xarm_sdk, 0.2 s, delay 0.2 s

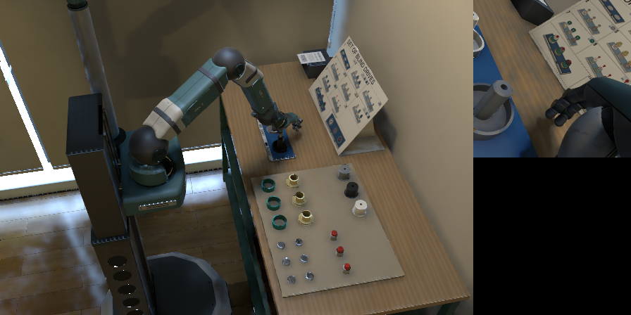R 595 330 37, 12 7 -99, 85 50 14, 64, tips 14 8 125, 24 86 126, 6 87 125. Base. Camera 120 -1072 1434, 13 68 -72, 98 -20 -1
arm.set_servo_cartesian([595.2, 330.4, 37.4, 172.1, 0.1, 120.4])
arm.set_gripper_position(564)
arm.move_thumb(14.3, 7.5, 124.6)
arm.move_index(24.0, 86.0, 125.5)
arm.move_middle(6.4, 86.5, 125.2)
base.move(0.0, 0.0, 0.0)

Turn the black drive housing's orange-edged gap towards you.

arm.set_servo_cartesian([567.9, 333.0, 37.1, 172.1, 0.1, 121.6])
arm.set_gripper_position(566)
arm.move_thumb(14.7, 8.2, 124.6)
arm.move_index(23.9, 86.2, 125.5)
arm.move_middle(6.4, 86.7, 125.2)
